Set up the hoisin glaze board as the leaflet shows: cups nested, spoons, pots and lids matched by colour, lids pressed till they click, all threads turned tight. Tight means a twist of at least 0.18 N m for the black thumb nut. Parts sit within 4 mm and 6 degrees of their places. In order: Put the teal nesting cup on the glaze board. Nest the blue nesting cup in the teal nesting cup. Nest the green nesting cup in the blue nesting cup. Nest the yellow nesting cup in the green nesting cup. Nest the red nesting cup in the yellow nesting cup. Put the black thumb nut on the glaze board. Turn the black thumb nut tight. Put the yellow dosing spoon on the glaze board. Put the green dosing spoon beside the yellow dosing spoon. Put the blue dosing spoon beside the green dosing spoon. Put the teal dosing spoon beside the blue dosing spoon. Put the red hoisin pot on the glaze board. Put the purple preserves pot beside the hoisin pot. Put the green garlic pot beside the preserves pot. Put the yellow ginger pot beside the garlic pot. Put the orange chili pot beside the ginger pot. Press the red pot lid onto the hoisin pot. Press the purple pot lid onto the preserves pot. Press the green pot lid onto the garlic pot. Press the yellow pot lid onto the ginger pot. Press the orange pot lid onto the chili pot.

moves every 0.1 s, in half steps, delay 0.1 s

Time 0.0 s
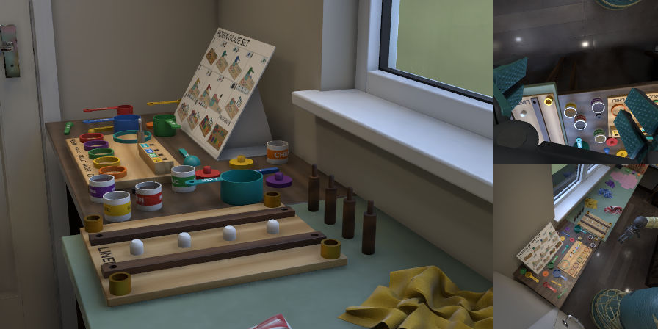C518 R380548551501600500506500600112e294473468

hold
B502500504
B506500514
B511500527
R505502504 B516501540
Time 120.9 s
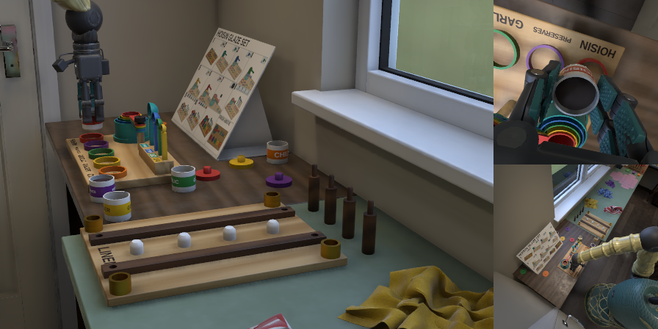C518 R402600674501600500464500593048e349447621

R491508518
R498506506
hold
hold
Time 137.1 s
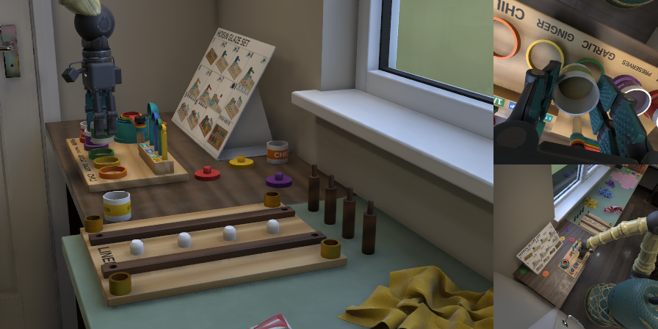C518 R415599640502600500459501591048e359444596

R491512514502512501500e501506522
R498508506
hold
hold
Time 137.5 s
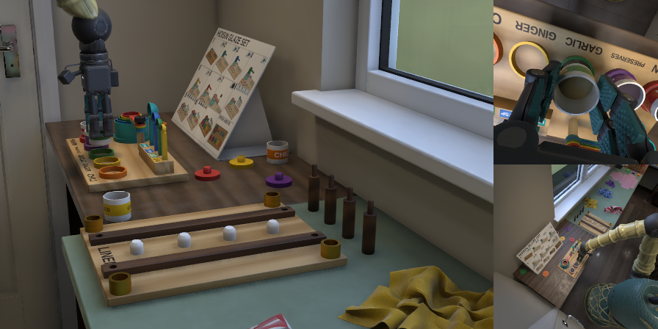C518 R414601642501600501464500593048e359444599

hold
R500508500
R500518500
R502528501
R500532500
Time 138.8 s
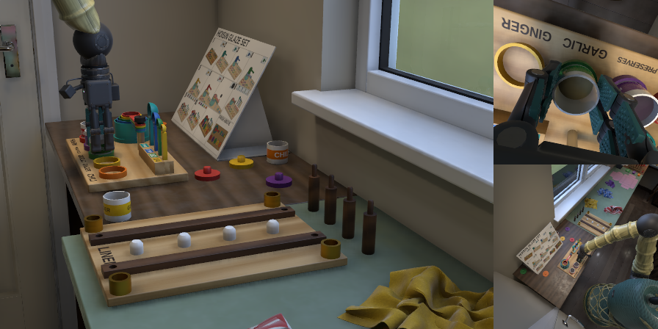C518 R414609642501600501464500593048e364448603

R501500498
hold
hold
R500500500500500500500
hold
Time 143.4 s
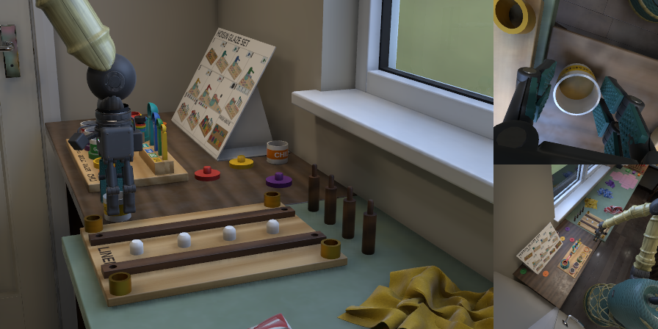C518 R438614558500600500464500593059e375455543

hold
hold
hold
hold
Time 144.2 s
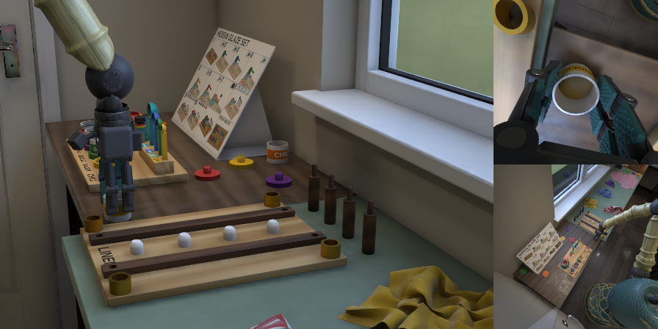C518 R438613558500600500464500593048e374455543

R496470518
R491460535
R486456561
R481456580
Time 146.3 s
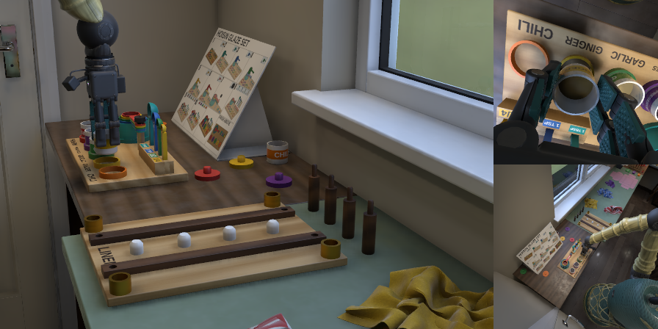C518 R421601625501600501464500593048e362444587

R501518498
R500528500
R500530500
R500524500
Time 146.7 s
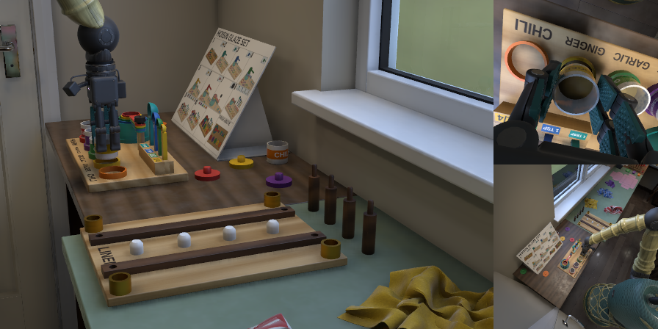C518 R421605624501600500464500593048e366447590

R500518500
hold
hold
hold
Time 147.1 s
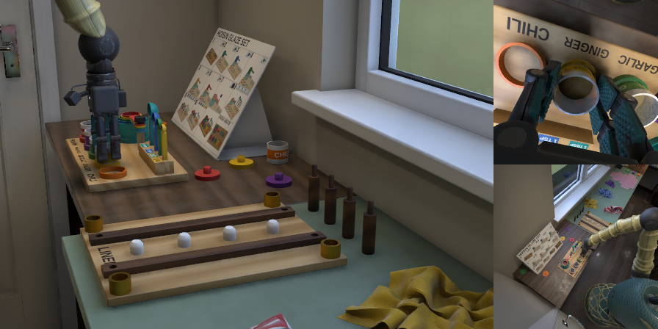C518 R421608624501600500464500593048e368448591

R499500502500500500510
hold
hold
hold
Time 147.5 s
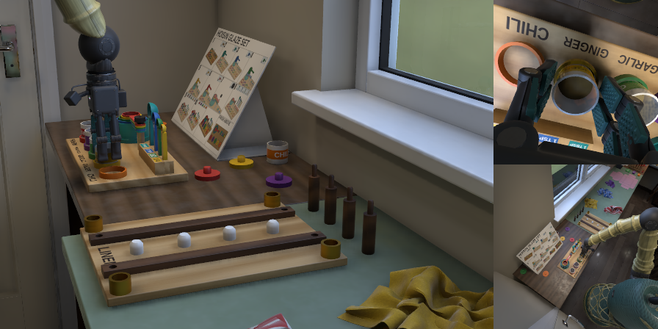C518 R421609624501600500464500593058e368448591

R498494499
R498484499
R500466500
R502444501500502500500
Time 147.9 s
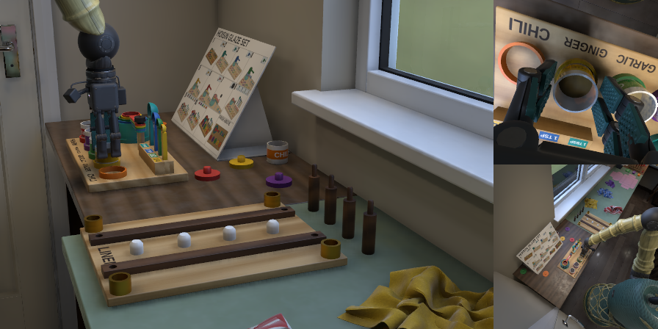C518 R421605624501600501464500593058e365446589

R510422502499508502500e455476460
R522404504497516507500e454476462
R541404505496530516500
R567418510496550522500
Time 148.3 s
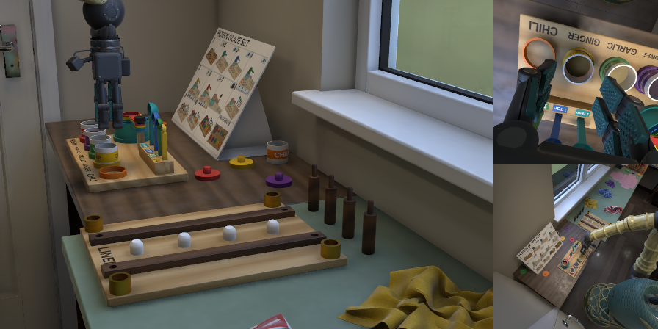C518 R426585625496600499477500597058e356441582

R585444512498562529503
R593474513501568532500
R596498512503570531500
R596514512508570531500
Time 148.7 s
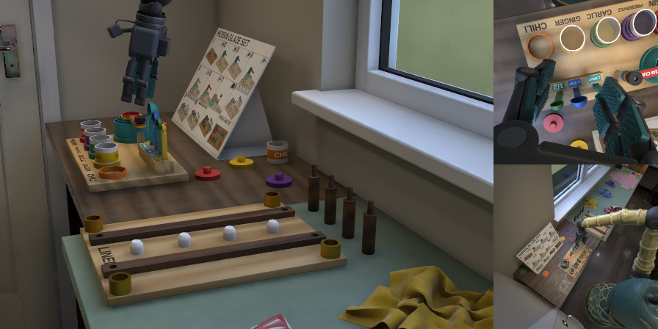C518 R445577627475597507526499597061e371449587

R593524513513570528500
R596530512516570525500
R596530512519570524500
R597530515524570522500
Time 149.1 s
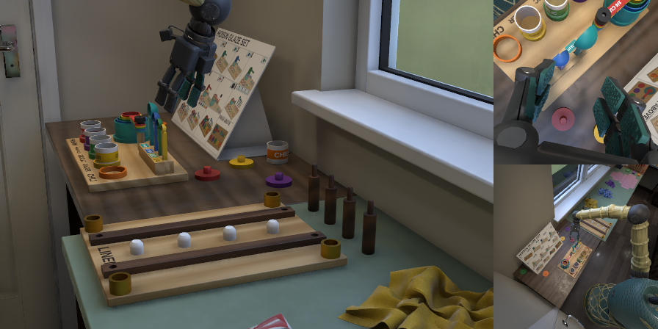C518 R466583630466588534571500570061e391463583

R597532515525570518500
R597534515529572515500
R598540517531572509500
R598544517530572505500
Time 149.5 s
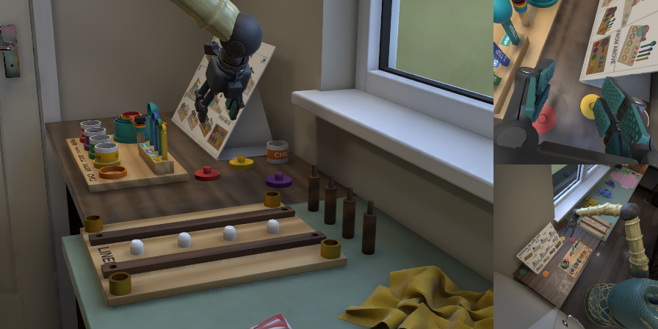C518 R487590634483574565597500525061e404475571

R595550520532570501500
R590552521531566497500
R577550516525558495500
R564540511519548494500
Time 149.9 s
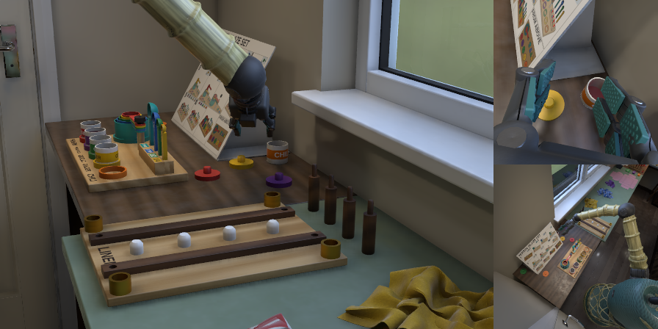C518 R507600638518558580598500478061e413489556

R544530508514536497500
R522524504508522496500
R508518501503510497500
hold
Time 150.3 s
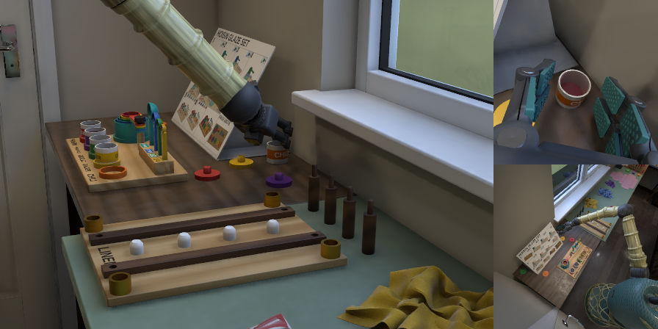C518 R514606639533552579592500461061e416497547

hold
hold
hold
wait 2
R499498504
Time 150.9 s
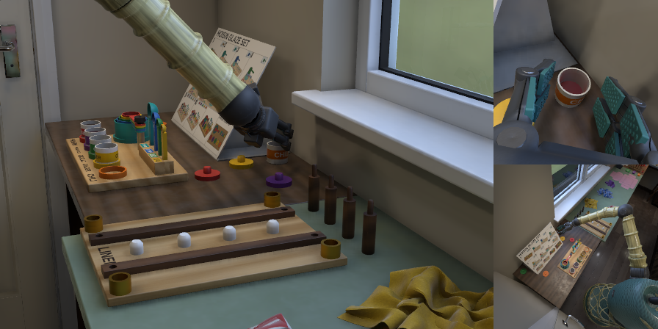C518 R514606639533552579592500461061e416498546

hold
hold
hold
R502508507
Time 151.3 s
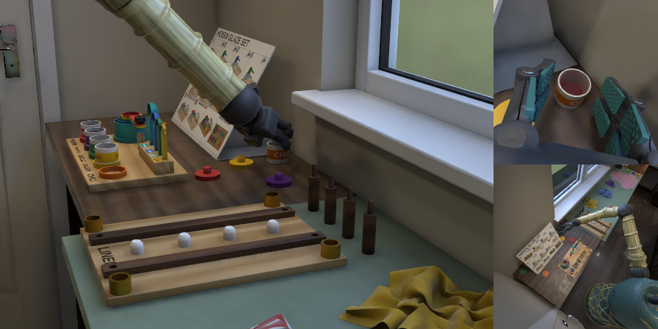C518 R514606639533552579592500461061e416498546

R505516517
R510522529
R515522535
R512516530
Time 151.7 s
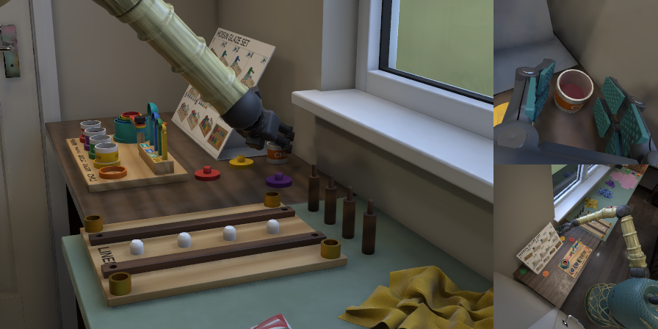C518 R515610644533552579592500461061e420502551

R506510519
R504502508
R501500503
hold
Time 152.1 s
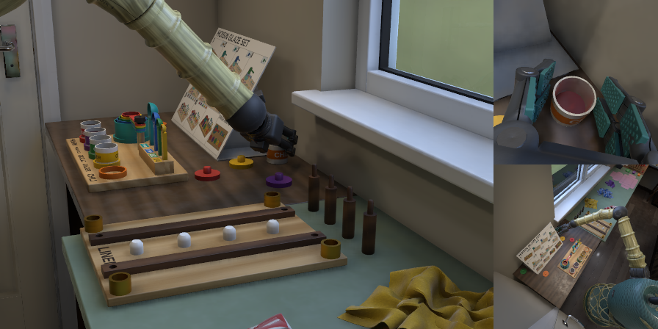C518 R517612647533552579592500461061e421503553

R497500501500500500482
hold
hold
hold
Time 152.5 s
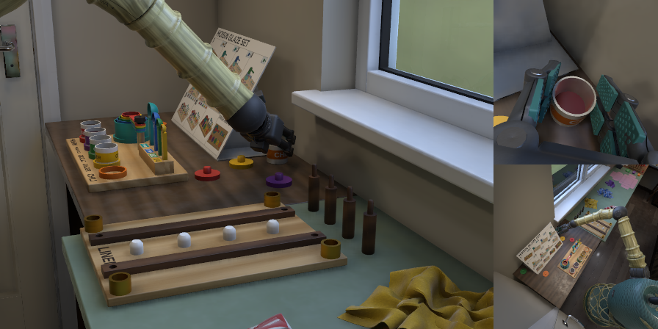C518 R517612647533552579592500461049e421504553

hold
R500498500500500500492
hold
R497490501
R496480500
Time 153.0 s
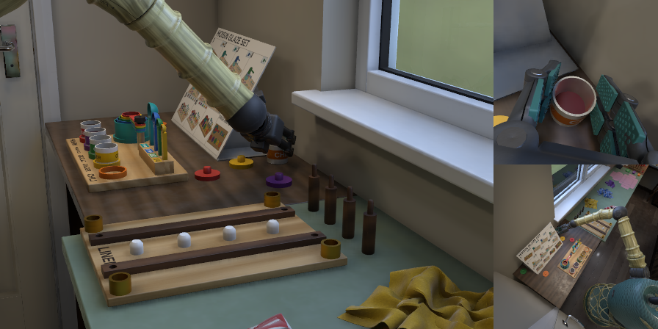C518 R517612647533552579592500461049e421503553

R485468494500498500500
R471458487500494500500
R450454475500488500500
R434454465500482500500
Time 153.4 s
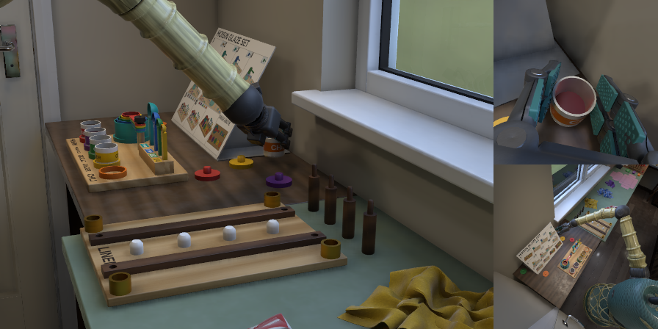C518 R512605645531551580593500464049e416496549

R424454459500480500500
R416452456500478500500e452442467
R413450457500478500500
R415450458500478500500
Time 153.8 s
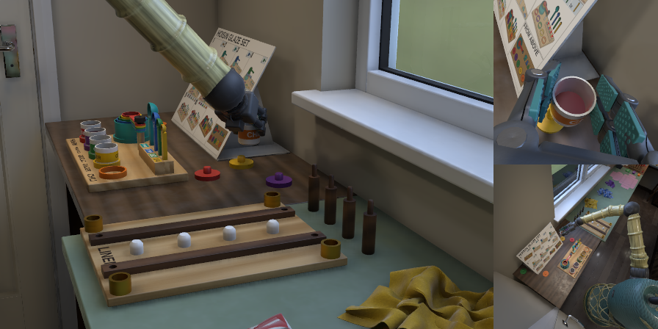C518 R495595636520551584597499477049e405484540

R416452456498478499500
R416450456497476501500
R413450457499476502500
R413450457500478500500
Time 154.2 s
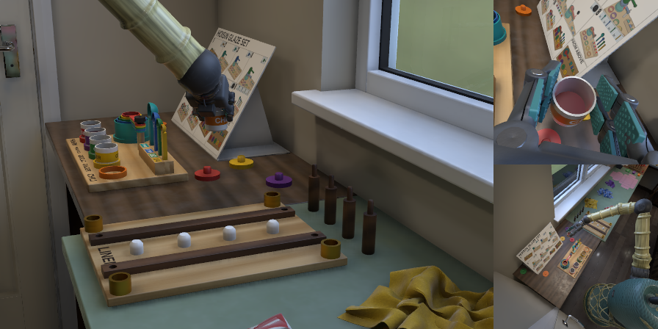C518 R477584626506552585600499493049e393473532

R414454455500478500500
R412458455500476500500
R406474459500476500500
R403494462499476502500e456478480
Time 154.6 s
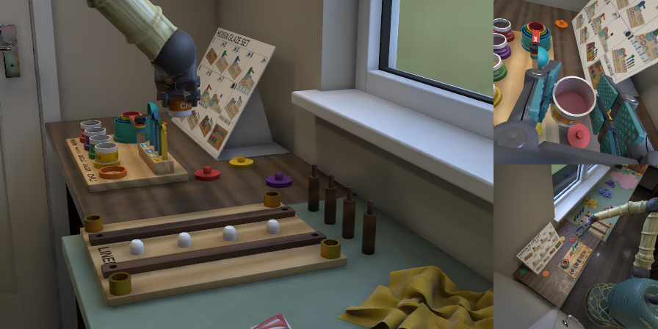C518 R458575616493551586600498509049e380466525

R406520467499476502500e475492482
R410542473500478500500e491504479
R420552479500480500500e501514479
R433554484499484502500e511518483
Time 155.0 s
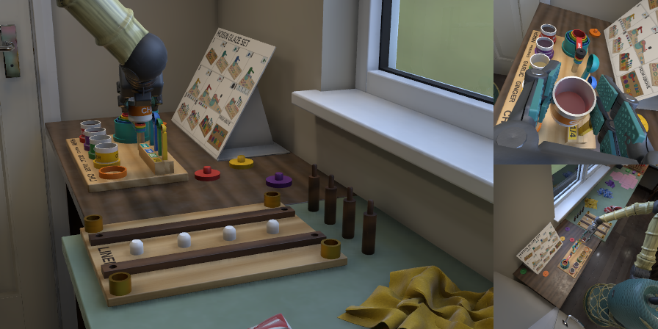C518 R438580610480551584597498525049e376466520

R451552488499488502500e517518489
R467548492500492500500
R478548496500494500500
R488544498
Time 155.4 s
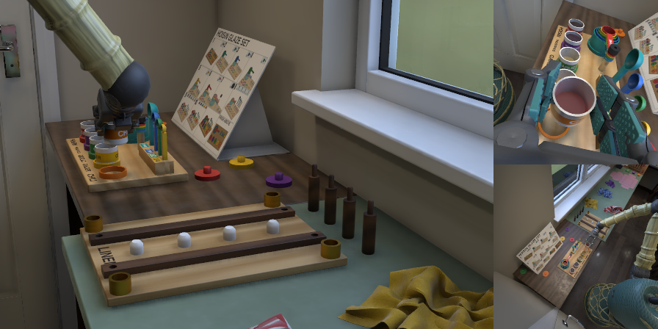C518 R428591607473551582595498532049e380471517

R494534500
R498522499
R498510499
hold
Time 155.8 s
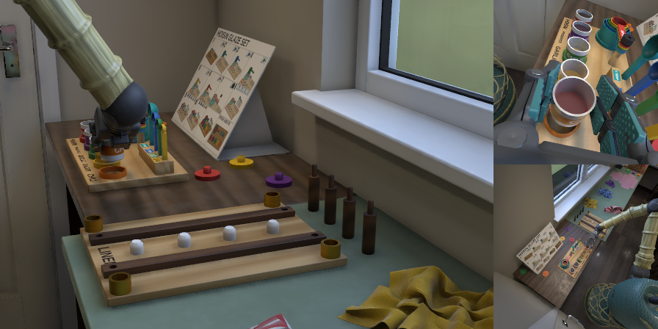C518 R427598607472551582594499533049e384474516

R499498502
hold
R500500500498498499500
R500508500498494499500
R498516499496492499500
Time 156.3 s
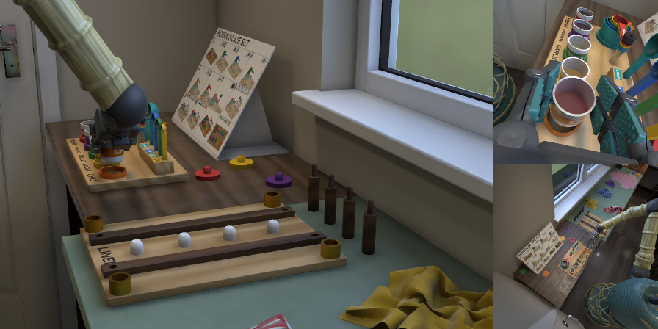C518 R427599607471552581594499534049e385474517

R501526498
R500532500
R498528499
R498520499
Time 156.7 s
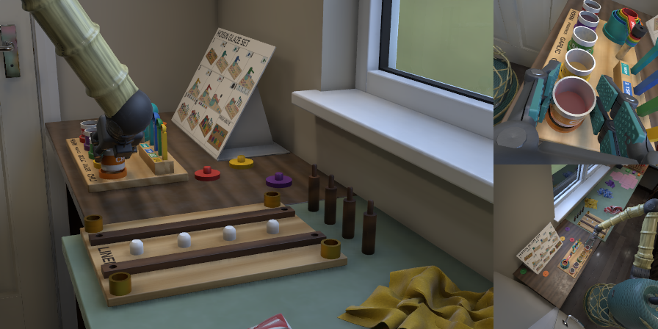C518 R427605607469553579593499537049e388478518

R500514500
hold
hold
hold
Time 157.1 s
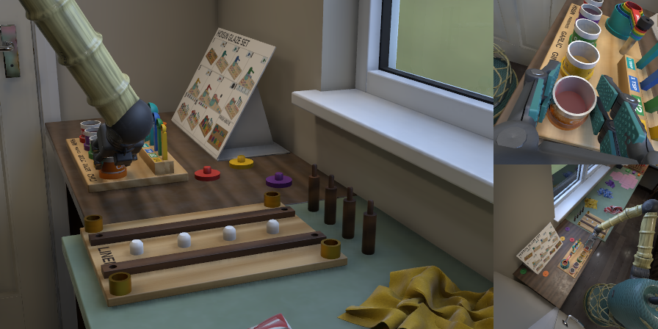C518 R427607607469553579593499537049e390479518

R499498502500498500510
hold
R500498500500500500500
R498498499
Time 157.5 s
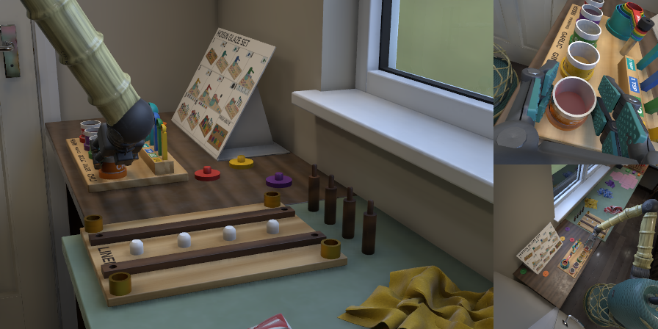C518 R427607607468553579593499538059e390479518

R497494501
R499484502
R502466501498500499500
R507446498496500499500
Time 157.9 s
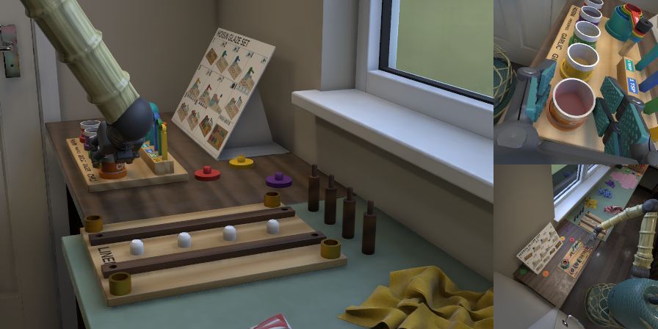C518 R427604607469553579593499537059e387476519

R524430498487498495500
R547420494476496489500
R570424494465494485473
R588438492456492481500
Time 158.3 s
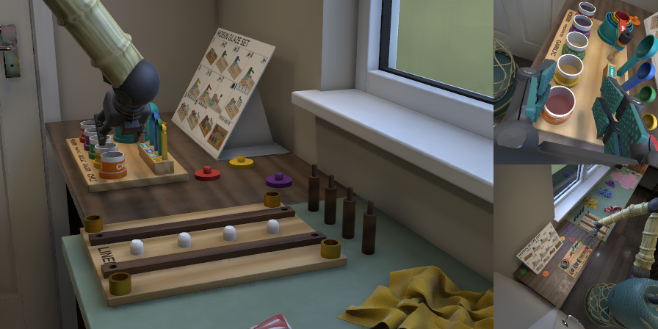C518 R435589605471564571592499539059e378460536

R598460500451492477500e488452647
R603484517448492474500e504472657
R602506529446492473500e514490680
R595528544448492474500
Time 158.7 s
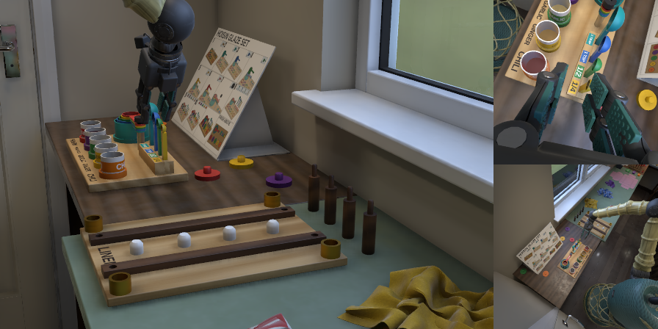C518 R456581606481590540589499545032e378452571

R581544551452492474500
R561552542463494478500
R544554531474496484500
R531556520481498489500
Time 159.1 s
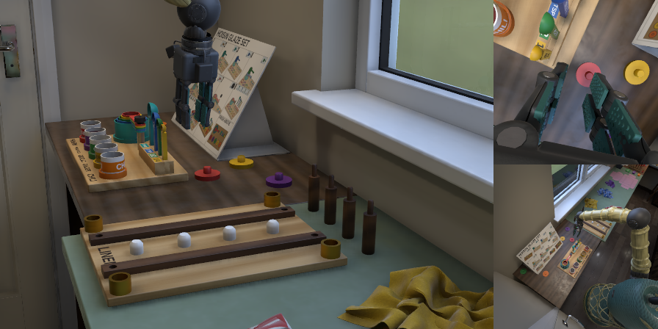C518 R472590616495599509587500550032e382459603

R522558515486498491500
R514558509
R507554505497500497500
R502542501
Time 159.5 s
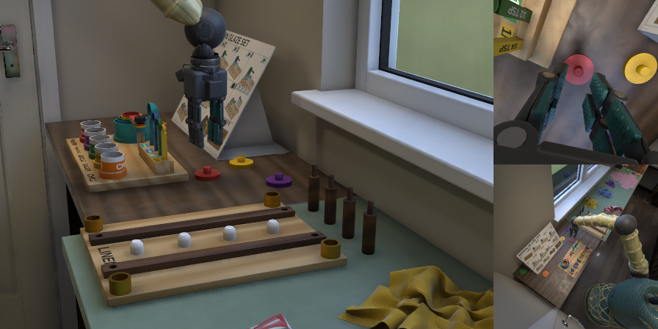C518 R477603619499600501586500551032e388467612

R499526502
R498510499
hold
hold
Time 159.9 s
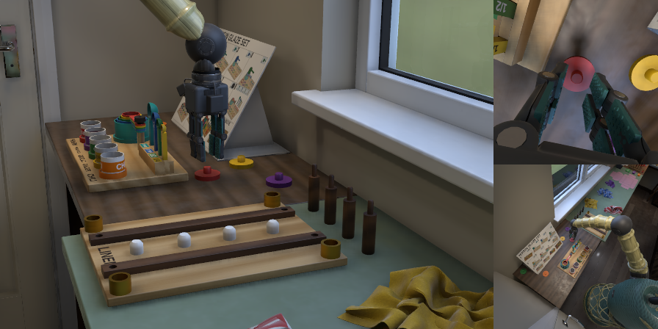C518 R477608619500600500586500551032e389468612

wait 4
R500498500
hold
hold
R499508504
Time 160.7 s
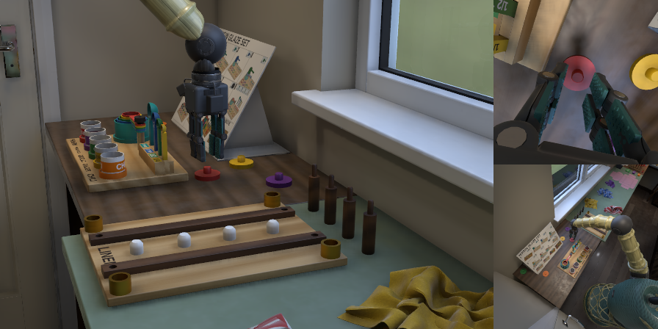C518 R477607619500600500586500551032e389468612

R500520506
R500532504
R499536502
R497530501
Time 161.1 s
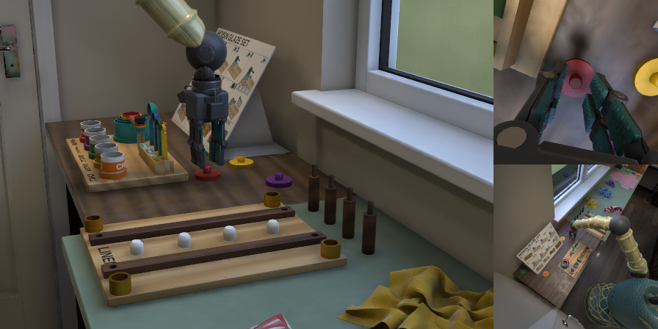C518 R477614619500600500586500551032e392471613

R500520500
R498510499
R500502500498500499477
hold
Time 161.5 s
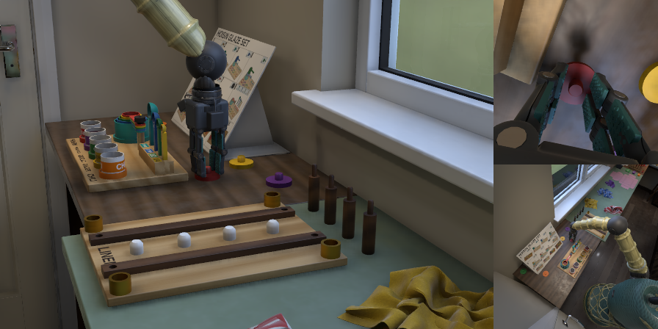C518 R477616619500600500586500551032e393473614

R499500502500500500500
hold
hold
hold
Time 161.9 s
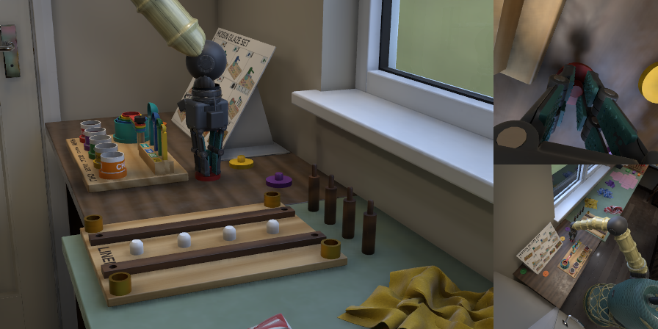C518 R477616620500600500586500551014e393473614

R498498499
R498488499
R499476504500498500500
R490456515500492500500
R480442531502486501500
